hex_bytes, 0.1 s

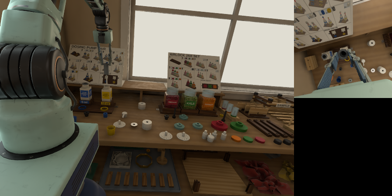R -249 120 925, 0 96 29, 100 -1 3, 37. Base. Camera 1289, 3 35 94, 100 -8 0

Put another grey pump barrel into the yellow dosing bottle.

7E8800865800800800FFF800800800
